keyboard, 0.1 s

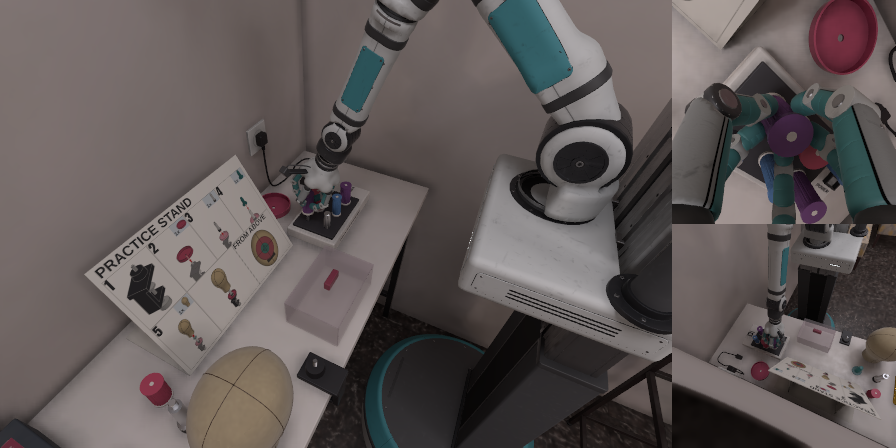R -59 640 752, -33 92 19, 54 1 84, 29, tips 0 -22 146, 22 -7 147, 14 19 146, -14 19 147, -23 -8 147. Base. Camera 772, 2 70 71, 100 -3 0

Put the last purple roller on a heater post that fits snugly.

> f2 x15
